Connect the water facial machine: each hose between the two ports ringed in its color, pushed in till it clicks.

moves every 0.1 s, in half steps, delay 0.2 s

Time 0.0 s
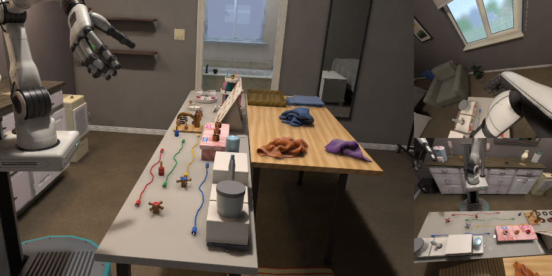C519 R440529522578562512490530405136t521485675i530648677m506649678r482650673l460647646e313503613

hold
B505498500
B516492500
B530484500
B537480500
B537480500
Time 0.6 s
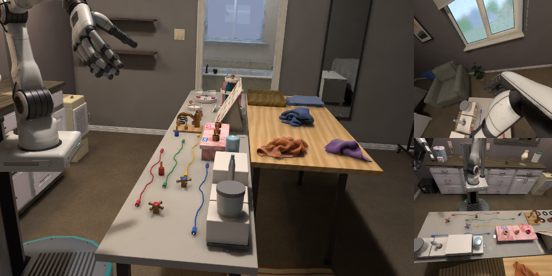C519 R446529519578561511490530405136t521484675i530648677m506649678r482650673l460647646e320503611

B528485500
B513493500
hold
hold
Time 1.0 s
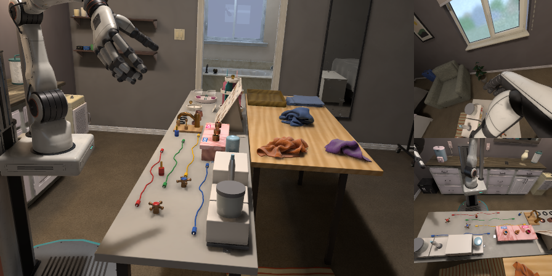C519 R461530513577562512490530405136t521484675i530648677m506649678r482650673l460647646e333503605

hold
hold
hold
hold
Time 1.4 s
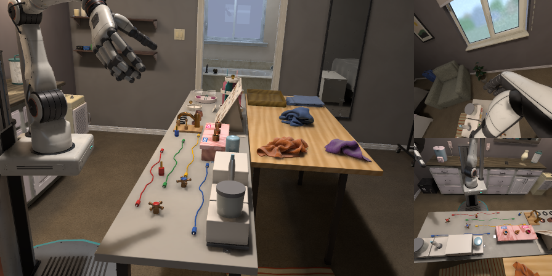C519 R459529514578562512490530405136t521484675i530648677m506649678r482650673l460647646e332503606

hold
R500502500
R500510500e500510500
R500522500e500524500
R500534500e500536500
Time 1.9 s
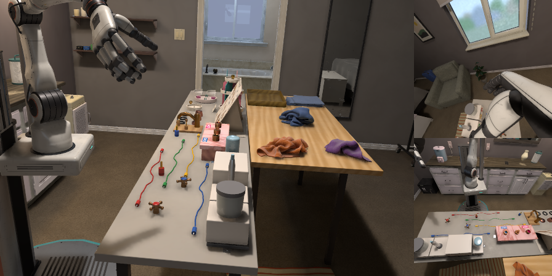C519 R459530514578562512490530405136t521484675i530648677m506649678r482650673l460647646e332504605

R500544500e498542500
R500552500e498544502
R500552500e498544502
R500544500e498542500
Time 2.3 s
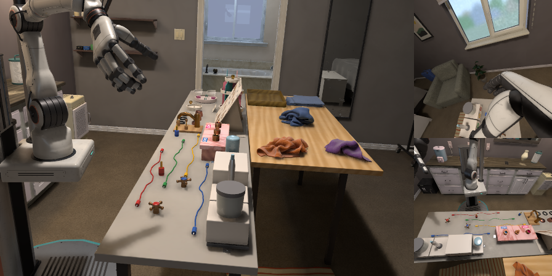C519 R459540514578562512490530405136t521484675i530648677m506649678r482650673l460647646e332512606

R500540500e500542500
R500540500e500542500
R500540500e500542500
R500540500e500542500
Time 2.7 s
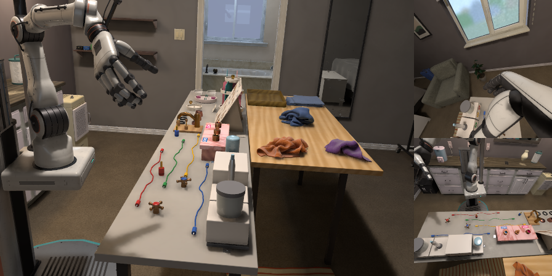C519 R459550514578562512490530405136t521484675i530648677m506649678r482650673l460647646e332522606

R500538500e500542500
R500540500e500542500
R500542500e500542500
R500542500e500542500
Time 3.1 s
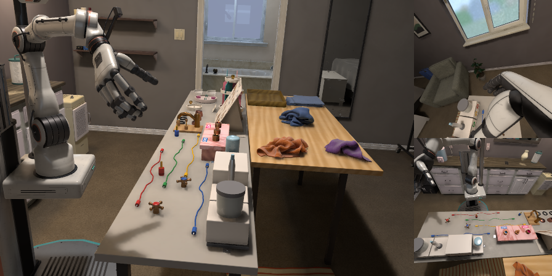C519 R459559514578562512490530405136t521484675i530648677m506649678r482650673l460647646e332531606

R500540502e500542500
R500536502e500542500
R500526500e502540498
R498514500e502526500
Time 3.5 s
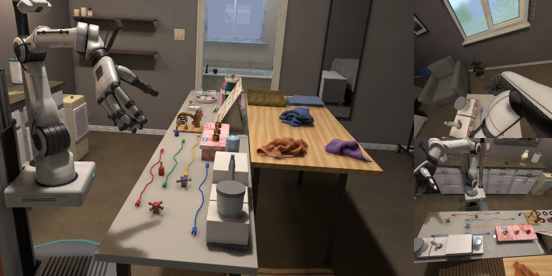C519 R459568514578562512490530405136t521484675i530648677m506649678r482650673l460647646e332540606

hold
R500500500
hold
hold
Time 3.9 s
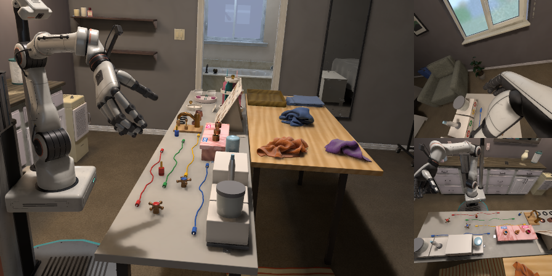C519 R459569514578562511490530405136t521484675i530648677m506649678r482650673l460647646e332543606

hold
Rm500499500
Ri498500500m500483501r500491501l500499501
Ri495500500m500438481r500454496l502475509
Ri493500499m502419447r502414462l507431500
Ri494500499m503436436r503422433l510411464
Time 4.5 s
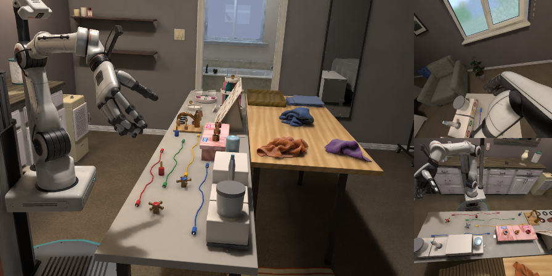C519 R459569514578562512490530405136t521485675i529648677m506639679r482644673l460646647e332543605

Rm503473452r503457429l507438436
Rr501491458l503477441
Rm501498491r501499485l500501472
Rm500500494l501500495
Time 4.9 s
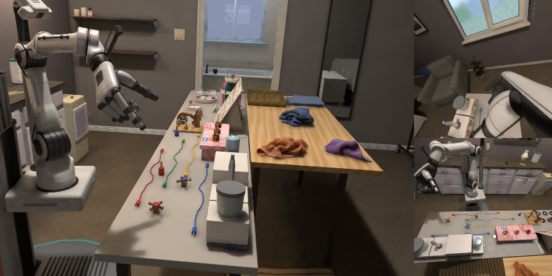C519 R459569514578562512490530405099t521484675i522648676m508562613r485557603l469553603e332543605

Rr500500498l501500497
hold
hold
Rl500500498
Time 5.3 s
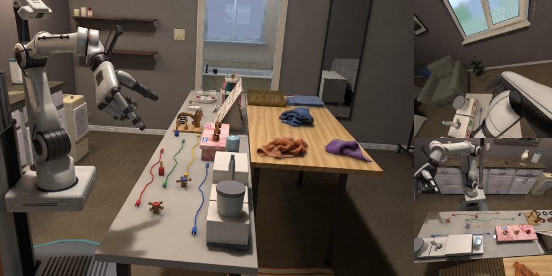C519 R459570514578562512490530405099t521484675i522648676m509562606r486557595l470555587e332543605

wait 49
R500502500i500498501
R503510506500506502500t500506501i499487502
R507520511501514506500t500511501i500481502
R512534517499522510500t500512501i500485501
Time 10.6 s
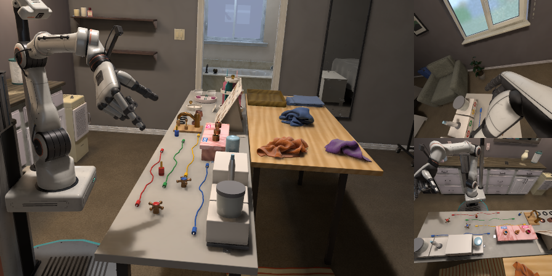C519 R459570514578562511490530405099t521484675i522647676m509562606r486557594l469555585e332543605

R514546520499526512500t500513500i500489500
R517552524499530512500t500513500i500488500
R519554526499532512500t500513500i500488500
R521556526500532514500t500513500i500489500
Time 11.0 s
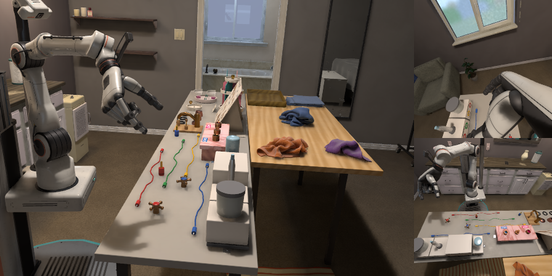C519 R461578517574568498471529409073t522500677i522627678m509562606r486557594l469555585e331543600

R519556524500532514500t500512500i500488491
R515556524500532514500t500510499i500488486
R513560525502534514500t500509495i502488480
R509562525504534514500t500510487i502490486
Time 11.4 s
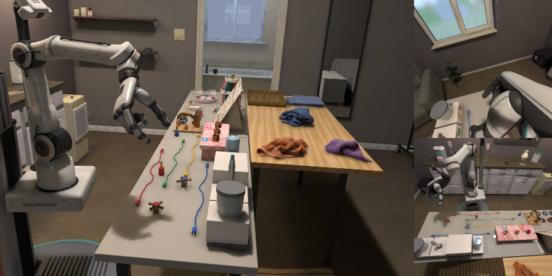C519 R464591521564574480447523419048t522516677i522609674m509562606r486557594l469555585e341541592

R505564524506532513500t501510483i502490493
R501566524506532513500t500504490i501492498
R497564523506534513500t501505490
R491566523506534513500t501509494
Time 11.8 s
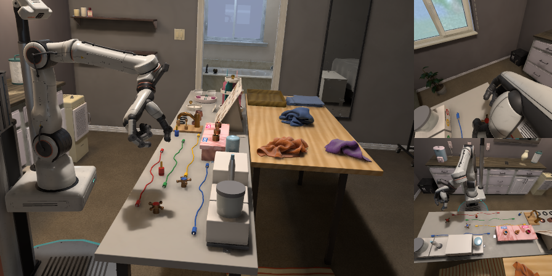C519 R465604526550580466426518435028t523529662i524596657m509562606r486557594l469555585e356540589

R487568524507534511500t502511495i500499500
R482570522509534511500t499499502i500498499m500500499r500500499
R479570523509532511500t499501501i501493497m500500496r500501497l501501497
R477568523509532511500t501503499i500499500m500501500r500501500l501500500
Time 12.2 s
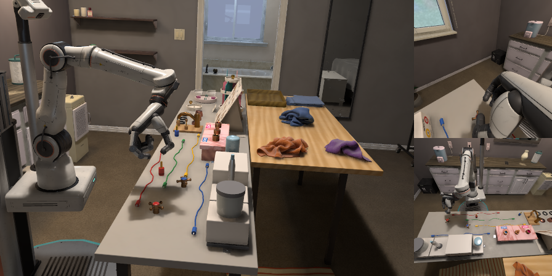C519 R462619531533585459411513457018t524538655i524593656m509561606r486557594l469555585e370542587

R474568521511532511500t501507496i500497499m500500499r500500499l501500499
R474568519511532511500t501504498i499504502m500500503r500500502l500500502
R472568519511532511500r500500501l500500501
R472566519509532509500
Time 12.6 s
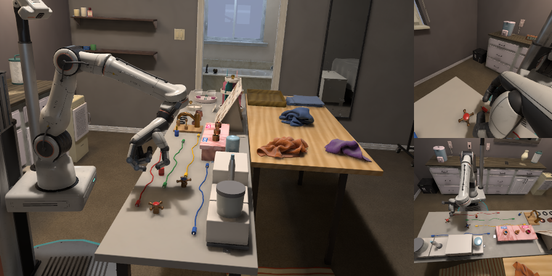C519 R455636536513590459402507484013t524541654i525590655m509561604r486557593l470555584e382546586

R476558517509528507500
R480546514509522507500
R487528508507514505500
R492512503
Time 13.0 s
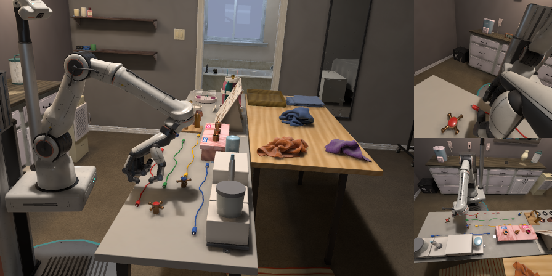C519 R449649540499593463400501506014t524541654i524593657m509561606r486557594l470555585e390549583

R496504500502502500500
hold
hold
hold
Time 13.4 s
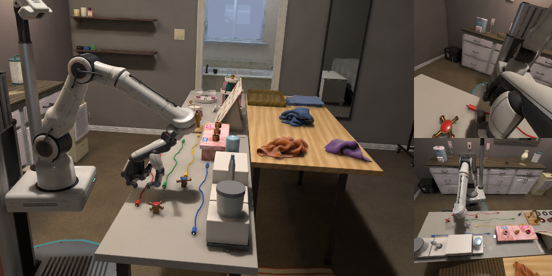C519 R449651541497593464400500509014t524541654i524593657m509561606r486557594l470555585e392550582

hold
R498496500
hold
hold
hold
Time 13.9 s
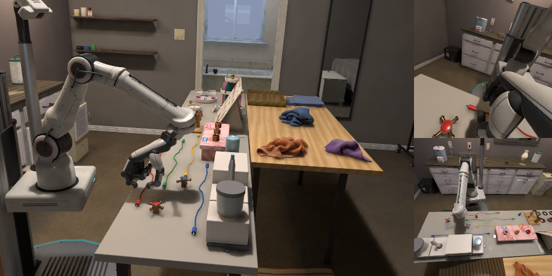C519 R449650541497593464400500509014t524541654i524593657m509561606r486557594l470555585e391550582

R492506487
R487516475500502500500
R484524468
R486528469
R490528481
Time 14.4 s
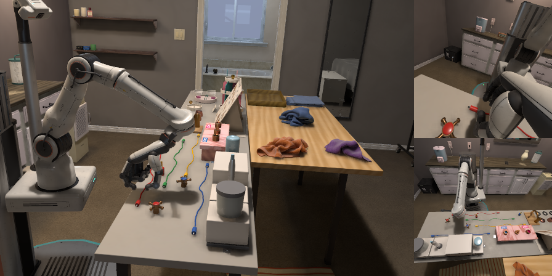C519 R447654536496593464400500510014t524541654i524593657m509561606r486557594l470555585e392550581

R495524495
R498514502
hold
hold
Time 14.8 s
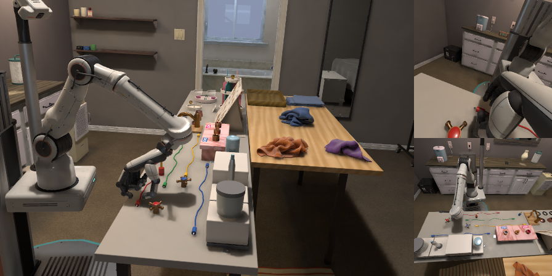C519 R445659534496593464400500510014t524541654i524593657m509561606r486557594l470555585e393551580

hold
R498500500
R498506498
R500508498
R500510500
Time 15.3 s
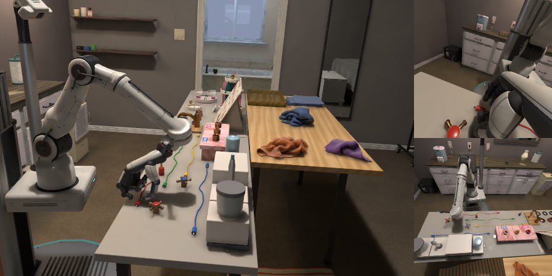C519 R445659534497593464400500510014t524541654i524593657m509561606r486557594l470555585e393551580

R498508500
R498510500
R498510500
R498510500
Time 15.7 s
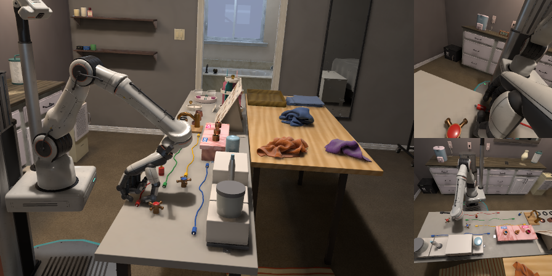C519 R445662534496593464400500510014t524541654i524593657m509561606r486557594l470555585e394552579

R498508500
R498508500
R498498500
hold
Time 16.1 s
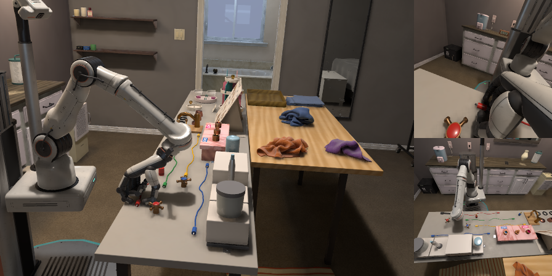C519 R445664534496593464400500510014t524541654i524593656m509561606r486557594l470555585e395552579

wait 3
Ri500499500
hold
R500500502
R498502502i500499500
R498502502t500505500i500495500
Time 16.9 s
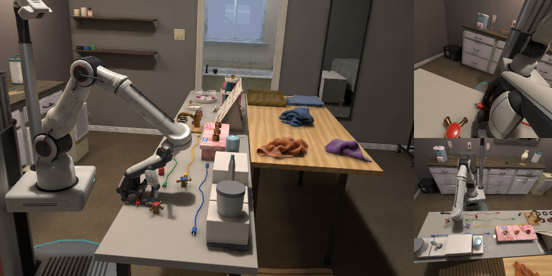C519 R445664534496593464400500510014t524541654i524592656m509561606r486557594l470555585e395552579

R498502502
Ri500495500
Ri500495500
Rt500502500
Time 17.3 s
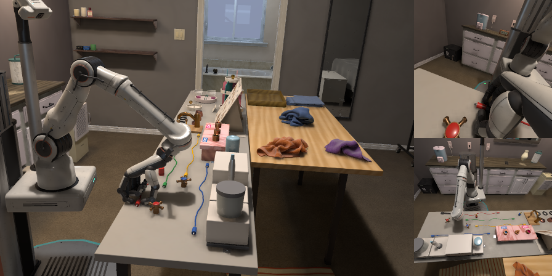C519 R445664535496593464400500510008t524545654i525588656m509561606r486557594l470555585e395552579

Ri501496500
Rt500503500i501496500
Rt500503501i501496501
Rt500504501i500496501
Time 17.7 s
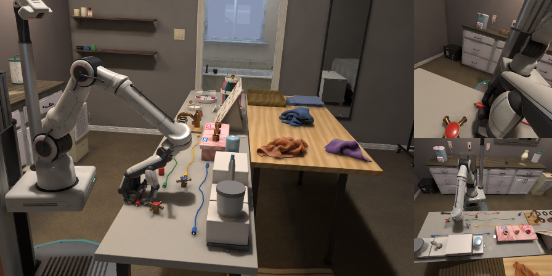C519 R445664535497593464400500510003t525547654i526583656m509561606r486557594l470555585e395552579

Rt500499500i499500500
Rt500505498i500495497m500501497r500500498l501500498
Rt501511494i502489493m500499495r500500496l501500496
Rt502515493i503486492m500499495r500500496
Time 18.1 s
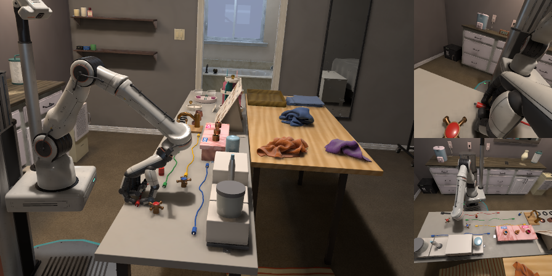C519 R445664535497593464400500510001t525549654i526581656m509561605r486557594l470555585e395552579

Rt501512495i502489494m500500495r500500496l501501496
R498486500t500508498i501492497m500500495r500500496l501501496
R498466500t500506499i501494498m500500495r500500496
R509448495500496500500t501506498m500500496r500501496l500501497
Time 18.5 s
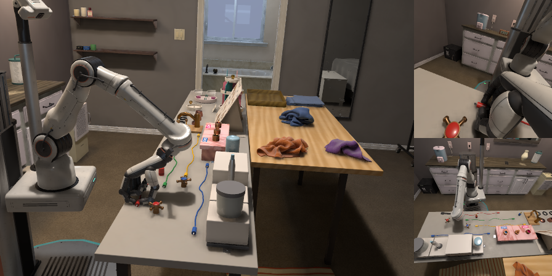C519 R445663535496593465400500510000t524550653i526580656m509561598r486557588l470556579e395552579

R525438489500486500500t501507497i501493497m500500496r500501496l500501497
R540446483498476500500t501509496i501491496m500500496r500501496l500501497
R554464478498468500500t502510495i502490494m500501496r500501496l500501497
R561480475498464500500t502512495i503488494l500501497
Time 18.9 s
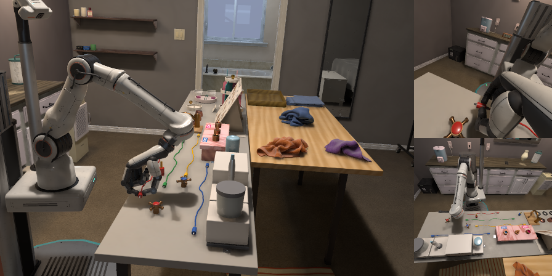C519 R451652533500594465400500500000t524550654i526580656m509561593r486558584l470558575e392551581

R560488477498462500500t502514494i503487493m500502498r499502498l500501498
R554490482498462498500t502515493i503486492m500502498r499502498
R552492484498462498500l500501499
R550494484498462498500t502516493i501485492r500502499
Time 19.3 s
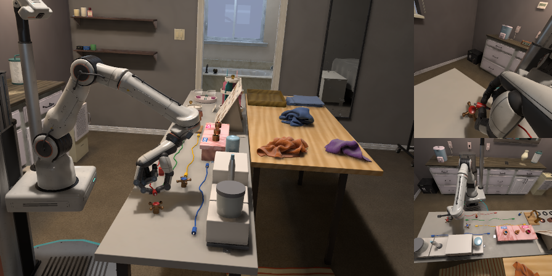C519 R465648527510593466405500470000t525551654i529579656m509564589r486560580l469559573e395552581

R547496486500462498500
R541494487500462498500
R535494488498462498500
R529496491498462498500
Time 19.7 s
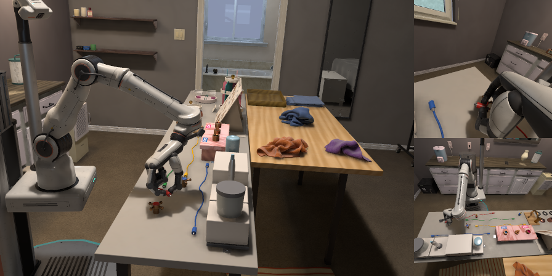C519 R475648524518594470415499447000t524551654i526579656m509564589r486561580l469560572e394552582

R525498491500462498500
R521496491500462498500
R517496492500462498500
R515498492500460500500
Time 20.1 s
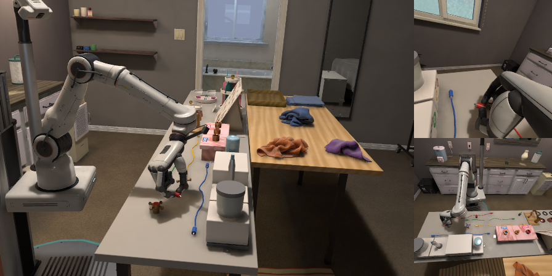C519 R482648522526593476433499426000t524551654i526579656m509564589r486561580l469560572e390549583

R513498490500462500500
R511498491500464498500
R511498493500462498500
R509498495500462498500
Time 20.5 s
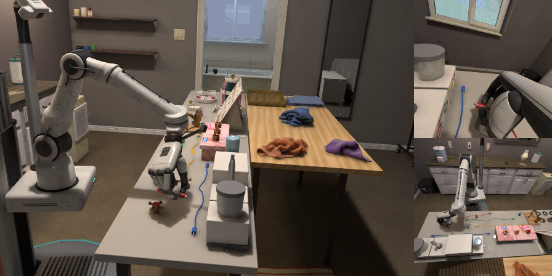C519 R486648521531594484457499410000t524551654i526579656m509564589r486561580l469560572e383546583

R509498493500466500500
R507496495500472500500
R504498496500480498500
R500498498500488498500
